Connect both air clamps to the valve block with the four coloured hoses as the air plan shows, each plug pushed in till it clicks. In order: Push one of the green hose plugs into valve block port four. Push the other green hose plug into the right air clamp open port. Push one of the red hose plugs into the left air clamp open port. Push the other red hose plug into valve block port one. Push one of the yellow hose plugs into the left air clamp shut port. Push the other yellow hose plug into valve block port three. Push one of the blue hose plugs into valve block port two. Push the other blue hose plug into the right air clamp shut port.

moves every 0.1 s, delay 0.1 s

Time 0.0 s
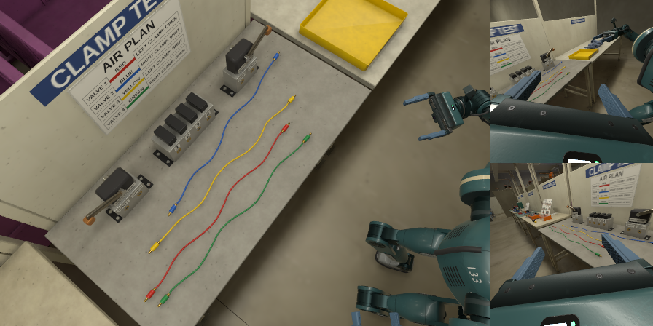C569 R625736373403506477476492597110e736779375 L576730239500509600590543496110e600796178

hold
R500498500 L500498500
R500493500e500493500 L500493500e500493500
R500487500e500486499 L500486500e501486500
R500481500e500480499 L500481500e501481500
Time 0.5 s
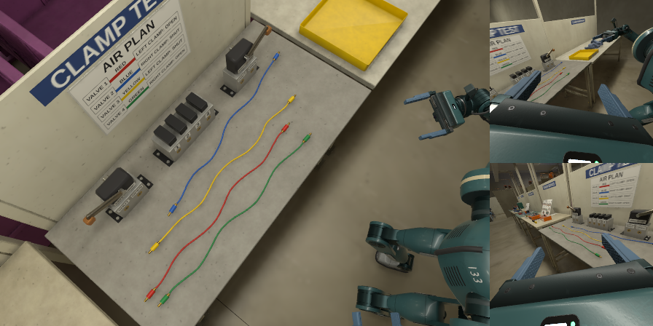C569 R624733373403506477476492597110e736776375 L576727239501509600590543496110e600793178

R500476500e499477502 L500477500e499477499
R500474500e498477503 L500475500e497476499
R500476500e499478502 L500476500e497476499
R500480500e500480500 L500480500e500480500
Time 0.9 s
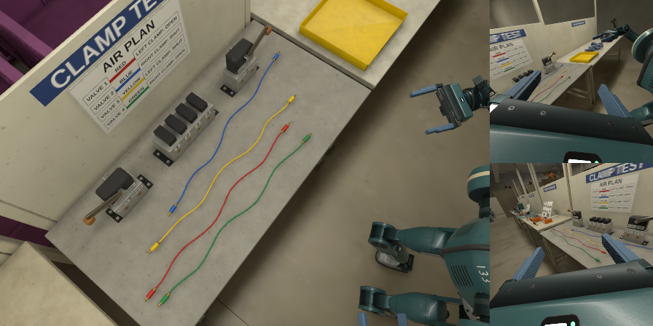C569 R625723373403506477476492597110e736769376 L576717239501509600590543496110e599785178

R500481500e500481499 L500481500e501481501
R500479500e500479500 L500479500e500479500
R500479500e500479500 L500479500e500479500
R500479500e500479500 L500479500e500479500
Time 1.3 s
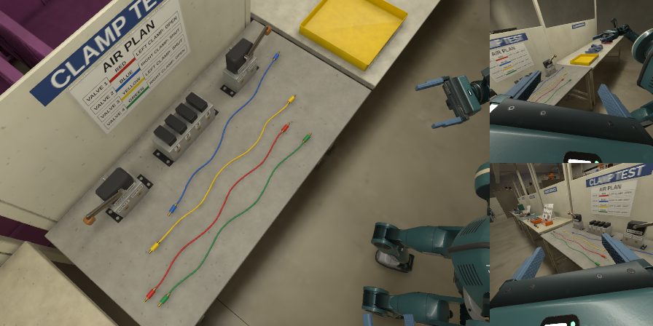C569 R624714373403506477476492597110e736759376 L576708239501509600590543496110e599776178

R500479500e500479500 L500479500e500479500
R500481500e500480499 L500481500e500481500
R500482500e500481499 L500482500e501482501
R500483500e501481498 L500482500e501482501
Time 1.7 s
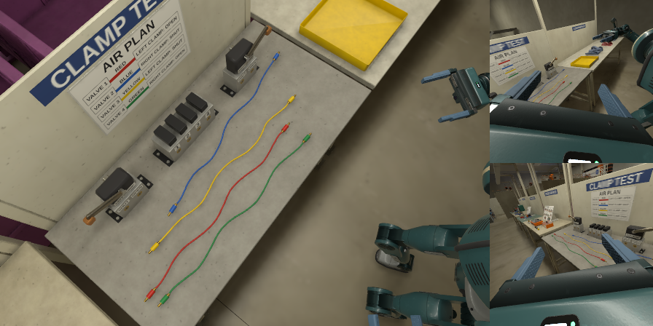C569 R624705373403506477476492597110e736750376 L576699239501509600590543496110e599767178

R500485500e502483497 L500485500e503484501
R500491500e501489497 L500492500e503491501
hold
hold
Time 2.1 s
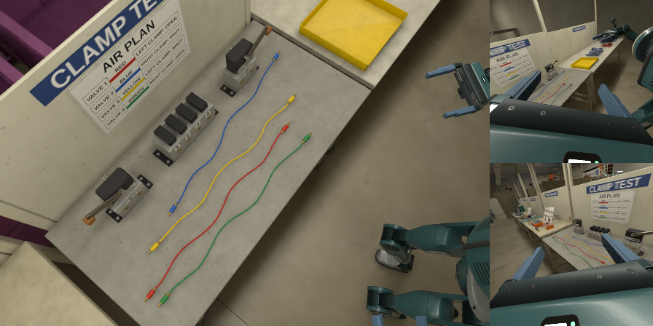C569 R625700373403506477476492597110e736743375 L576694239500509600590543496110e600760178

L500499500
hold
hold
B502501498
B509504493
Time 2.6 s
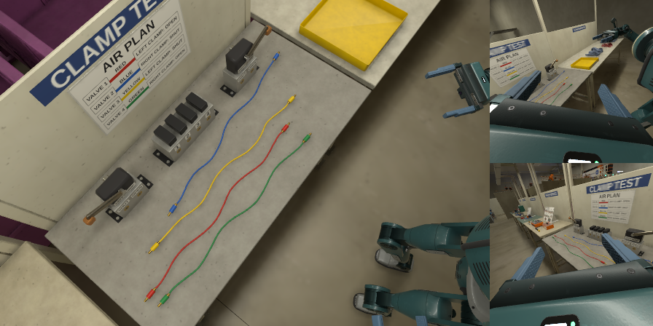C569 R625700373403506477476492597110e736743375 L576694239501509600590543496110e600760178

B519509486
B530514478
B539518470
B546521464
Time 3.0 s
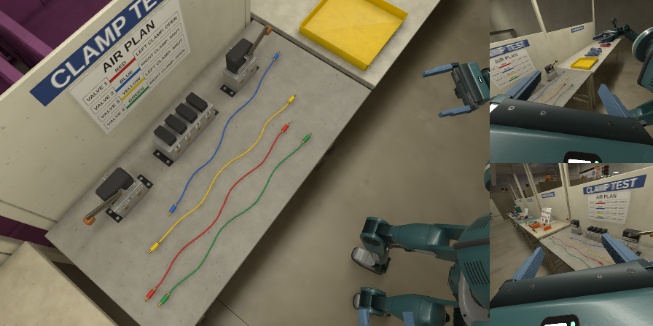C569 R621700374402506481480492598110e732743371 L567694242504509600590543492110e589760180

B553524459
B557525457
B560526455
B559526455
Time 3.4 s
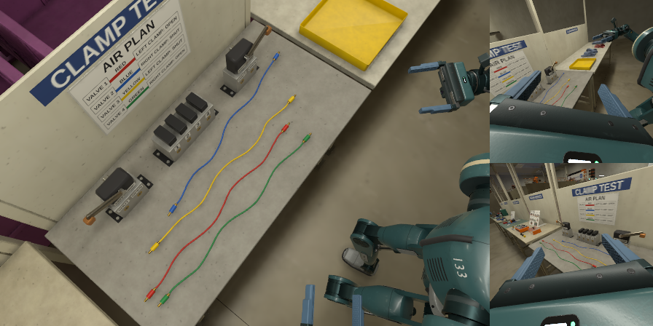C569 R610700378400506493492492599110e720743362 L540694253516509598588543481110e554760189

B556525457
B553523459
B547521464
B540518469
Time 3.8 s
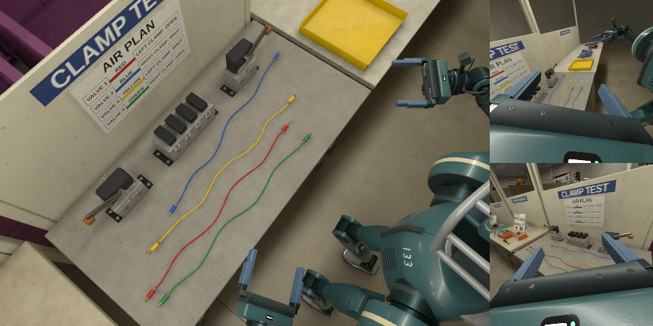C569 R596700384400506507507492599110e702743352 L509694271531509595585543469110e511760208

B531514475
B520509484
B510505492
hold
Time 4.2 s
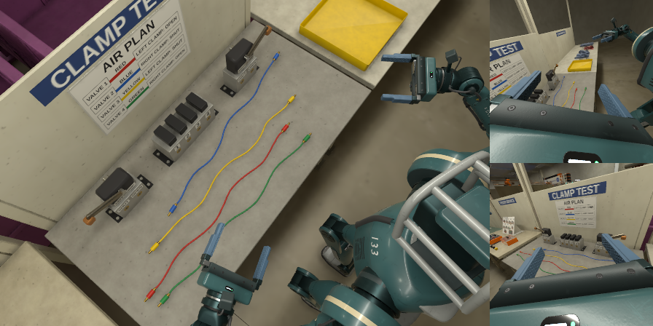C569 R591700388401506514513492599110e696743349 L497694281537509593583542463110e498760215

hold
R501500500
hold
hold
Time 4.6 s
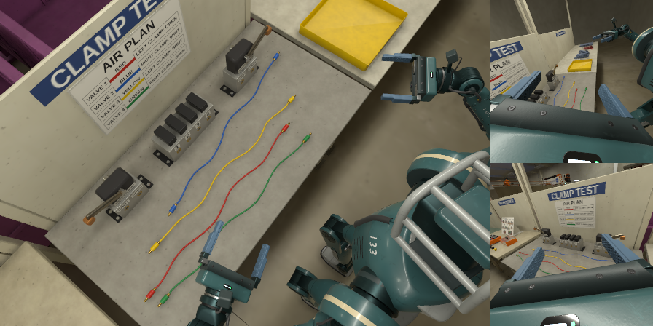C569 R591700388401506514513492599110e696743349 L497694281537509592582543463110e497760215

hold
R499501501 L499501501
R494509505497502503500e498508497 L494504503499497500500
R489518510494504507495e495516494 L487508507498493500495
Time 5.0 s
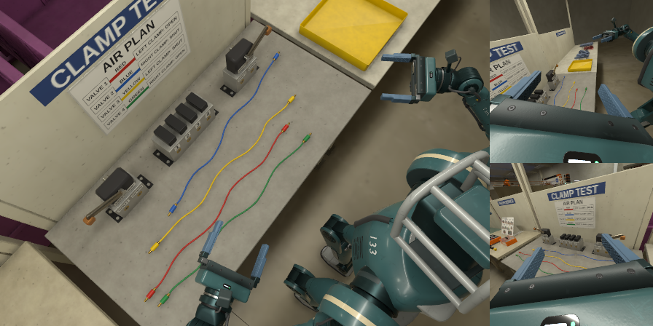C569 R591701388401506514514493599110e696743349 L497694281536509593583543463110e497760216

R484526513492506511500 L479513510496490499500
R479534516490507513494 L472517512495487499494
R478538516488507512500 L467520512495485499500
R477540515487506512496 L464522512495483498495
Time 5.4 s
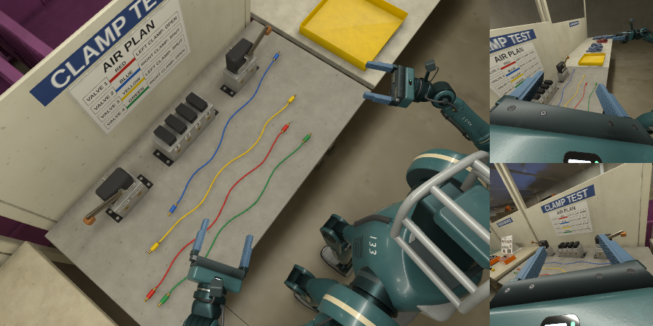C569 R583714395403492523522509597100e694750346 L486700286521514597588540475101e498761213

R477540512486505510500 L463522511495482498500
R477540509486504508495 L462523509494481498495e504503495
R477538506486503506500 L463522505495482497500
R477537504485502505496 L463522504495482497496
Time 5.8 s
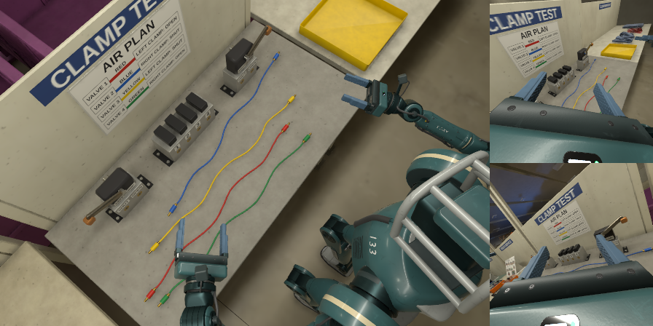C569 R571733400407483533526535590091e689756349 L468711291492522597594535499091e501763210

R477535502485501503500 L463522502495481497500
R477533500485501501495 L464522499495481496495
R477531497485501498500 L465522497496481496500
R478530496485500497496 L467521496496482496496e502503502
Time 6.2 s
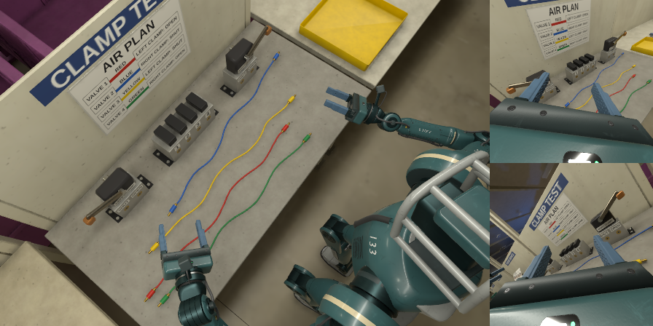C569 R562746401408487538526553581082e686755357 L454720291470529591593532520082e502763208

R479529495485500495500 L468521494496482496500
R480526494486501494495 L470520492497481496495
R481524493486502493500 L472521490497481495500
R482523492486502492496 L473521489497482495496
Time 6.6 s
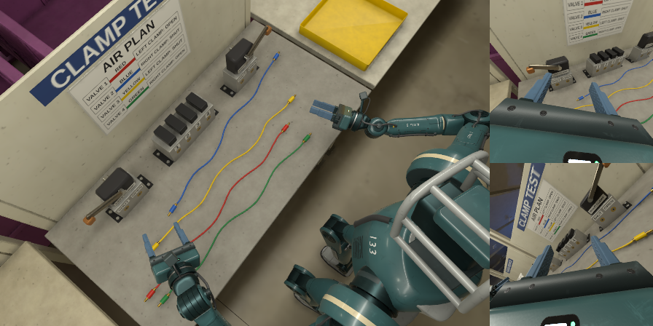C569 R552759398409504541532569565073e676746375 L439730288446537576584527547073e503765209

R485522492487503490500 L474520488498482495500
R487520491487503490495 L476520487498482495495
R488519490487504489500 L479520485498481495500
R490517490488504488496 L481520484499481495496e503507511
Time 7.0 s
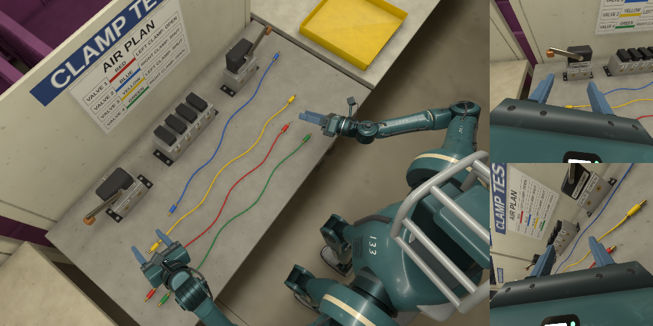C569 R546769395414525544546575548064e668746381 L428739283431544557570523567064e503766211

R493515490489505488500 L482520484500481495500
R495514491490506488495 L484519483499482495496
R496513491490506487500 L487519483499482495500
R498511491491507487496 L489519482500482495495e499498497
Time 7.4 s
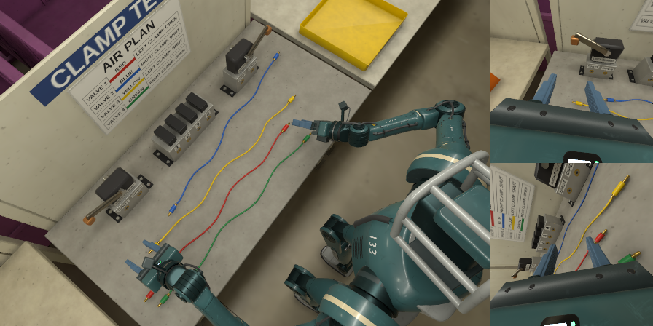C569 R544774391422544545561572534055e661749383 L421746276422550539553519583056e504768215

R500509492492507487500 L490519482501482495500e494489485
R502507492492508487496 L492519481501481495496e489477473
R503506493493509487500 L494518482501481495500e486469470
R503504494494509488500 L496518482501482495500e487468475
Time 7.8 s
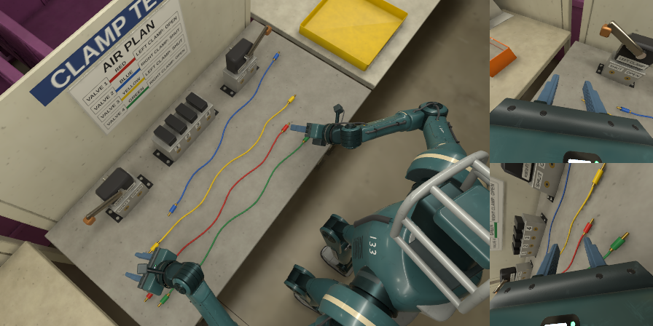C569 R544778387441566546579560515047e647756384 L417756268418556514526514595047e500760206

R504503495495509488500 L498519482502482495500e489473483
R504503495495510488500 L500519482503481496500e491479490
R504503496495511489500 L502519483503481496500e492484496
R504502497496511490500 L504519484503481496500e493488500
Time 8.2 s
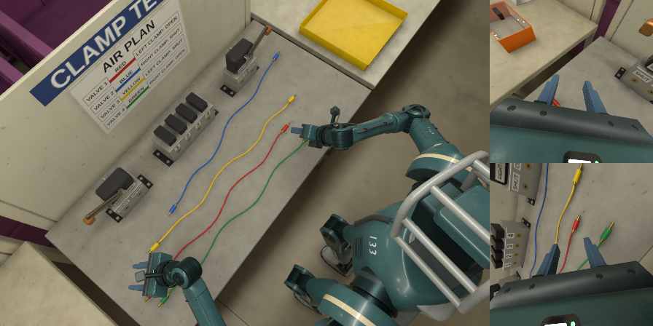C569 R546779385458577547588548500047e638759384 L417763261420560496503511599047e497752201

R503502499497511490500 L505518485503482496500e495493503
R502502500498512491500 L507518486503482496500e496497505
R502503501499513491500 L509519487503482496500e497500507
R502504501499513491500e476497499 L510519489503482497500e497502507
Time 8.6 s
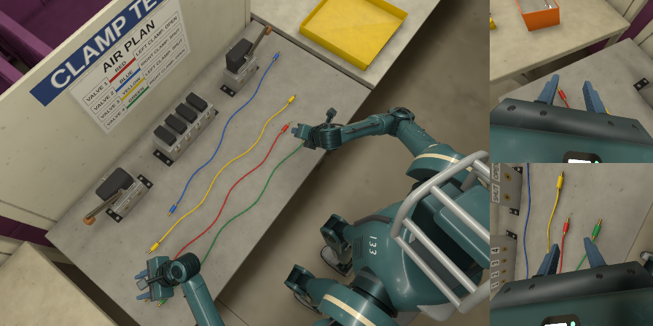C569 R547780384478584549592535482047e626761383 L419771254428566477475507597047e495748202

R502506503500513491500e478477513 L510519489503481497500e496499507
R503508505501514491500e479460521 L511519490503482497500e495496506
R506508508502515490500e479457519 L512518491504483498500e496497505
R508509508503515489500e478461513 L513517493504483498500e497498505
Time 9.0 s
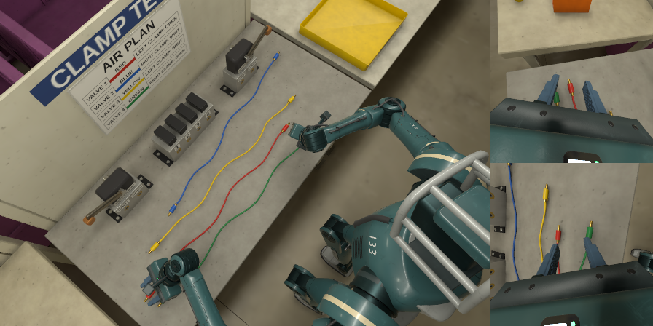C569 R549783387504585553590520460047e613747389 L424781249441571461447503585047e493748205

R510510506503515489500e478467507 L512516494503484498500e497499506
R511511504502515488500e478471503 L512514496503485499500e497498506
R512511502501514487500e478475500 L511513497503487499500e498498504
R512509500501513488500e480480498 L509511497503489499500e497497503
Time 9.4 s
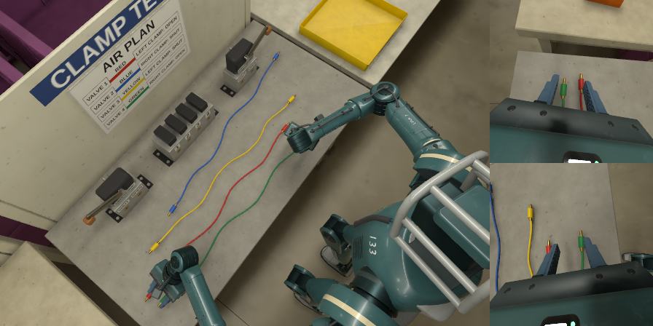C569 R553787388528581552582509444047e606737391 L429787247451573453431501572047e492747207

R509506499500510492500e486488497 L507509498502492499500e498497502
R505503499500505495500e493494498 L504504499501496500500e498497501
R503502499500502498500e497498499 L502501500500498500500
hold
